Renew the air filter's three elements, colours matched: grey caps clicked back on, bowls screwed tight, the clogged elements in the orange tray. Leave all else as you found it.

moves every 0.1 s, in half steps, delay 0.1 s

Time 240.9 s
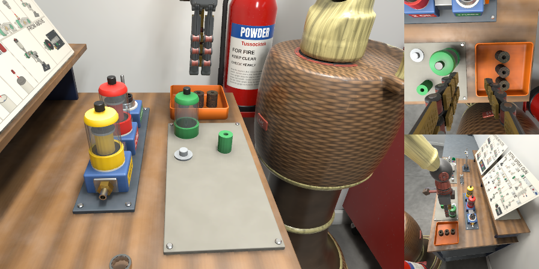C532 R495556413499600501490499599044e562410440

R548528404
R545548411
R539564427
R531566442
R523554463496502497500
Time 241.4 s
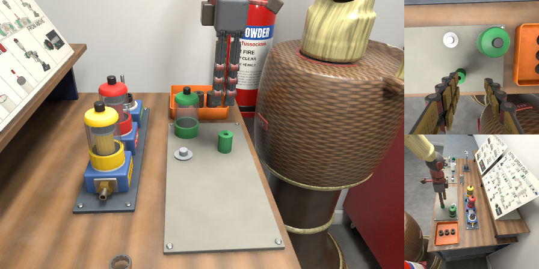C532 R507565389499600501491499600044e558413429

R513536480
R507516493
hold
hold
hold
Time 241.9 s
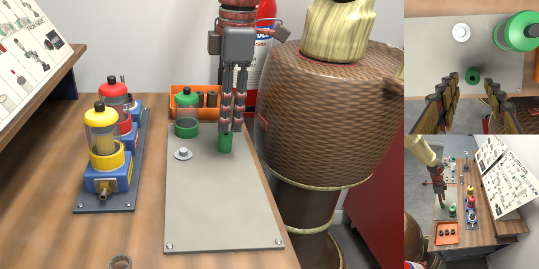C532 R510573383500600500492500600044e553417423

R500512502
R499528504
R499546506
R499554504500500502500
R501546504
